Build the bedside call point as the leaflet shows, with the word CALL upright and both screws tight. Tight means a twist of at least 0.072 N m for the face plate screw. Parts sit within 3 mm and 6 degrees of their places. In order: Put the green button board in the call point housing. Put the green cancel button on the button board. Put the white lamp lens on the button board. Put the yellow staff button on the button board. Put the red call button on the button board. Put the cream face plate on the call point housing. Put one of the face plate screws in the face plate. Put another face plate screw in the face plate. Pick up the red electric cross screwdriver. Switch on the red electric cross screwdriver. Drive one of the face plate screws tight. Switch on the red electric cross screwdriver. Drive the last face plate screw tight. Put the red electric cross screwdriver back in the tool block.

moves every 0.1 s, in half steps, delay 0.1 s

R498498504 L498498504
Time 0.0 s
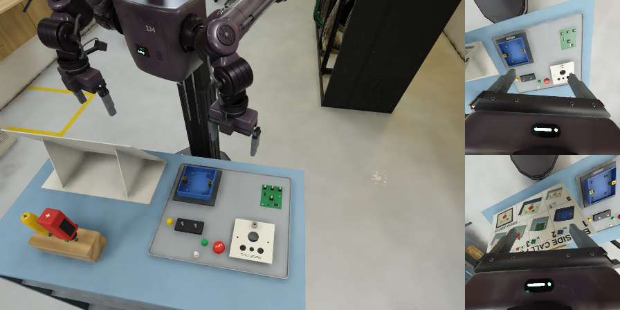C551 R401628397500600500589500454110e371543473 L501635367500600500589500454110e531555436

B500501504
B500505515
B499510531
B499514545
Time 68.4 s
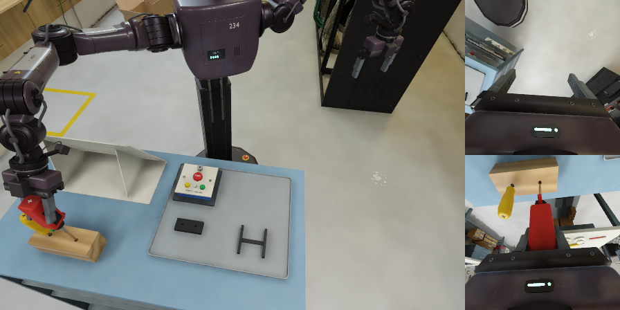C551 R386644317491587451598500482042e377591423 L621635452500600500595500531110e593555522

R573484541498482501500
R590498552498478501500
R598500557500476500500
R601502559502474499500e492504512
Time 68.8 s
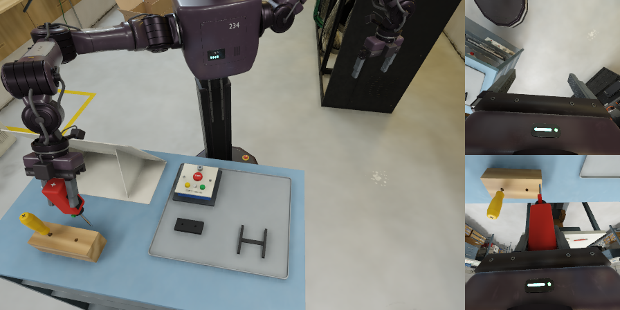C551 R404642327498586450600501498042e373594427 L621635452500600500595500531110e593555522

R601504559502474499500e498496505
R600502557502474499500
R598504557500474500500
R598506557499474498500
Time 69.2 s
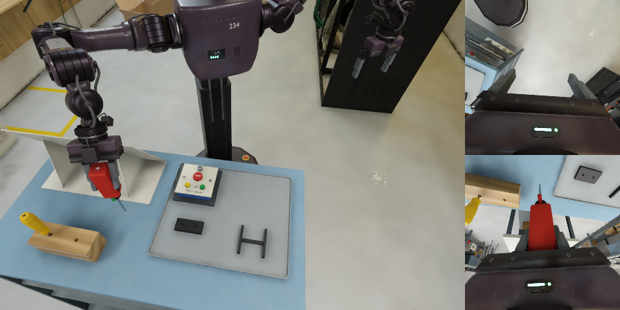C551 R426643340508587451598501517042e373594429 L622635452500600500595500531110e593555522

R599504559501474497500
R599502559502474499500e515480484
R601504559500474500500
R600504557500474500500
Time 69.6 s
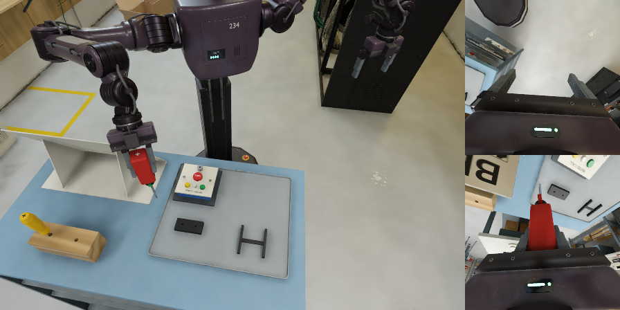C551 R448645352518587453593501536042e375591426 L621635452500600500595500531110e593555522

R596504558502474499500
R597504560502474499500e534470470
R596504558500474500500
R590504554500476500500
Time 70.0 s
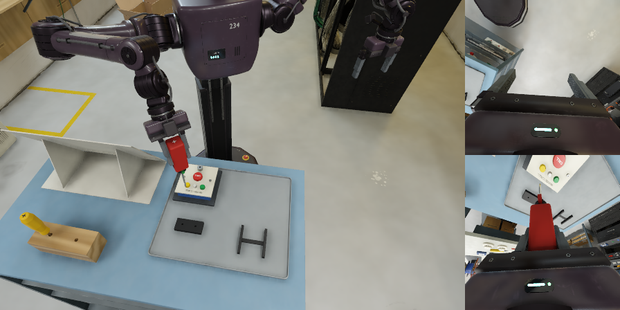C551 R469646365526587458584501554042e382586420 L622635452500600500595500531110e593555522

R581508551502478499500
R561512537499484498500
R534516524499492498500
R513510512
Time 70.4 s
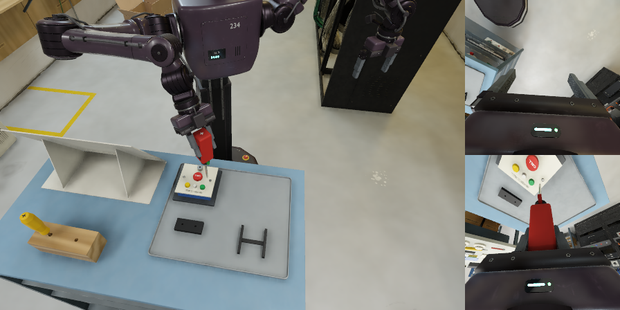C551 R483649373531587462577500563042e389583414 L622636452500600500595500531110e593555522

hold
R496498501
hold
hold
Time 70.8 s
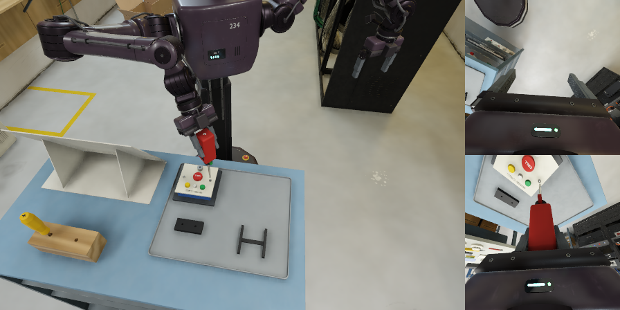C551 R484650373532587462577500563042e389584414 L622635452500600500595500531110e593555522

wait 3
R494496502
hold
hold
R499498503
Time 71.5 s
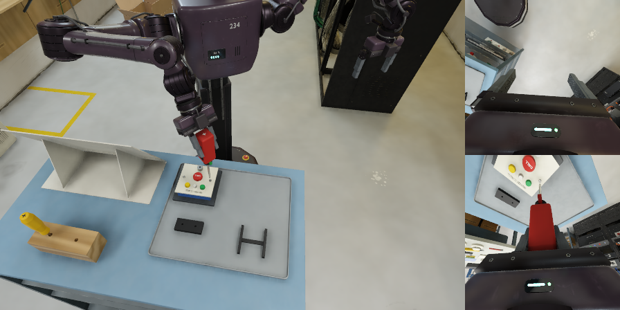C551 R483650373532587462577500563042e389584414 L622635452500600500595500531110e593555522

hold
R499504503
R499514503e508496497
R499522503501500502500e508500493
R498522501e505506492
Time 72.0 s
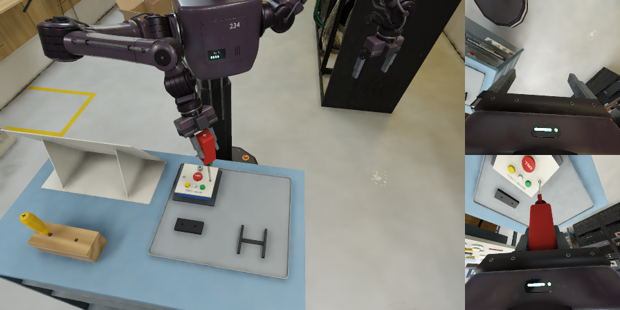C551 R484653373531587462577500563042e390584413 L622635452500600500595500531110e593555522

R498516501e502506495
hold
R496514501
hold
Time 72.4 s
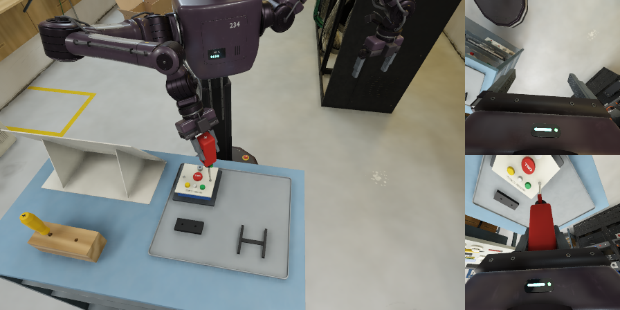C551 R484654373531587462577501563042e390584413 L622635453500600500595500531110e593555522

hold
hold
hold
hold
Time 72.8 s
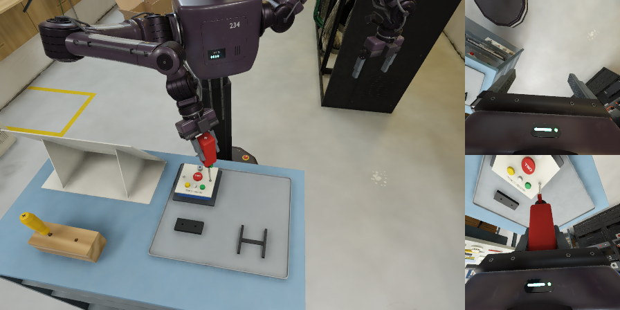C551 R484654373531587462577500563042e390584413 L622635452500600500595500531110e593555522

hold
hold
hold
hold
